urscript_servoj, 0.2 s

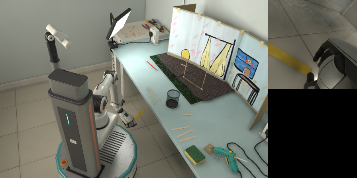R joints -11 89 81 -74 48 158, 526 -51 28, 5 -1 -100, -18 -98 0, 25, tips 23 34 154, 23 100 156, 9 62 106, -14 57 93, -30 56 85. Torso joints 131. Camera -929 -662 1838, 71 28 -65, 38 -93 2
servoj([-0.1872, 1.5604, 1.4091, -1.2963, 0.8316, 2.7591])
rq_move(207)
set_thumb([0.023, 0.034, 0.154])
set_index([0.023, 0.100, 0.156])
set_middle([0.009, 0.062, 0.106])
set_ring([-0.014, 0.057, 0.093])
set_little([-0.030, 0.056, 0.085])
set_torso([0.131])

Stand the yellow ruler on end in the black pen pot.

servoj([-0.1876, 1.5680, 1.4007, -1.2981, 0.8318, 2.7606])
set_thumb([0.023, 0.033, 0.154])
set_middle([0.009, 0.062, 0.105])
set_ring([-0.014, 0.057, 0.094])
